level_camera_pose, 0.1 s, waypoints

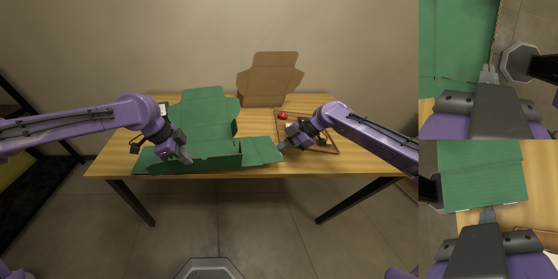R 279 427 386, -57 82 -2, -5 0 100, 0. L -71 360 286, 43 90 5, 5 3 -100, 2. Base. Head -1 43. Camera 455, 0 68 73, 100 0 0
R570607347443582498495500600000 L482590322543590505505503400002 B500500500 E500500

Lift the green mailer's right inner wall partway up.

R568603347443582498495500600000 L483592322540592505505503400000
